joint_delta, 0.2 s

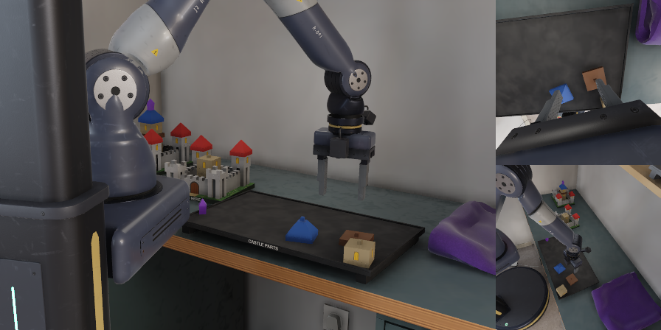R joints 54 47 91 0 41 -43, 327 -360 857, 0 0 -100, -19 -98 0, 68. Torso joints 527. Base. Camera -829 -439 1202, 94 22 -25, 23 -97 1

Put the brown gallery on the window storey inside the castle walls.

R543537479500483452500 B500500500
